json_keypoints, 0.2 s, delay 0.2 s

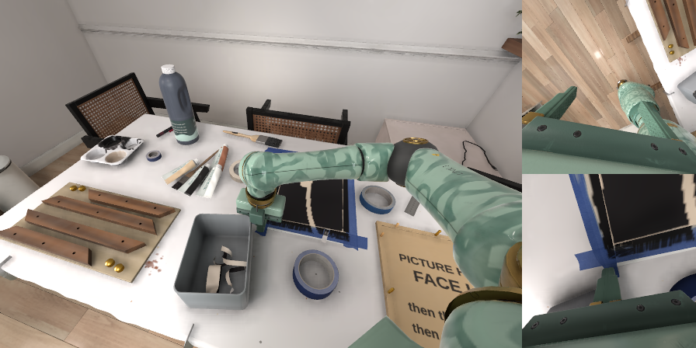R 464 -191 766, -1 0 -100, -69 -73 0, 0. L 386 432 1090, 0 0 -100, 0 -100 0, 110. Base. Head -29 44. Camera 186 -39 1270, 63 -35 -69, -48 -88 0
{"right": {"points": [464.5, -191.3, 886.3, 470.6, -183.5, 766.3, 456.9, -198.0, 766.3]}, "left": {"points": [385.9, 432.3, 1210.4, 385.9, 367.4, 1090.4, 385.9, 497.4, 1090.5]}, "base": [0.0, 0.0, 0.000], "head": [-0.498, 0.764]}

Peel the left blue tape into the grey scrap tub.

{"right": {"points": [464.0, -192.5, 890.5, 489.9, -163.4, 770.7, 437.5, -219.1, 770.3]}, "left": {"points": [385.6, 432.3, 1210.7, 385.7, 367.4, 1090.6, 385.7, 497.4, 1090.7]}, "base": [-0.1, 0.1, 0.000]}
